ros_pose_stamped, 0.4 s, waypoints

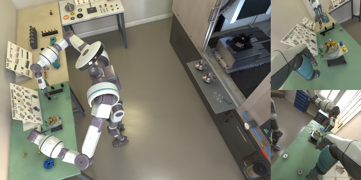R 543 -270 194, 0 0 -100, 8 100 0, 106, tips 21 -7 154, 30 117 157, 6 122 155. L 624 141 134, 0 -1 -100, -35 94 -1, 7, tips 22 -39 154, 24 -77 155, 9 -54 93. Base. Camera -76 993 1805, -11 -52 -84, -96 28 -5
right_pose: {position: {x: 0.5429, y: -0.2698, z: 0.1938}, orientation: {x: -0.040, y: -0.999, z: -0.001, w: 0.000}}
right_gripper: {position: 0.1056}
right_thumb: {thumb_x: 0.0210, thumb_y: -0.0068, thumb_z: 0.1536}
right_index: {index_x: 0.0295, index_y: 0.1165, index_z: 0.1572}
right_middle: {middle_x: 0.0057, middle_y: 0.1217, middle_z: 0.1549}
left_pose: {position: {x: 0.6235, y: 0.1413, z: 0.1345}, orientation: {x: 0.179, y: -0.984, z: 0.004, w: 0.002}}
left_gripper: {position: 0.0067}
left_thumb: {thumb_x: 0.0216, thumb_y: -0.0386, thumb_z: 0.1535}
left_index: {index_x: 0.0238, index_y: -0.0771, index_z: 0.1547}
left_middle: {middle_x: 0.0088, middle_y: -0.0542, middle_z: 0.0928}
base: {forward: 0.0000, left: 0.0000, turn_left: 0.000}

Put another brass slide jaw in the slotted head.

right_pose: {position: {x: 0.5429, y: -0.2696, z: 0.1935}, orientation: {x: -0.040, y: -0.999, z: -0.001, w: 0.001}}
right_gripper: {position: 0.1060}
right_thumb: {thumb_x: 0.0211, thumb_y: -0.0067, thumb_z: 0.1537}
right_index: {index_x: 0.0297, index_y: 0.1219, index_z: 0.1548}
right_middle: {middle_x: 0.0058, middle_y: 0.1219, middle_z: 0.1549}
left_pose: {position: {x: 0.7192, y: 0.2531, z: 0.0724}, orientation: {x: 0.298, y: -0.954, z: 0.003, w: -0.004}}
left_gripper: {position: 0.0074}
left_thumb: {thumb_x: 0.0214, thumb_y: -0.0381, thumb_z: 0.1528}
left_index: {index_x: 0.0237, index_y: -0.0772, index_z: 0.1547}
left_middle: {middle_x: 0.0088, middle_y: -0.0543, middle_z: 0.0922}
base: {forward: 0.0000, left: 0.0001, turn_left: 0.000}
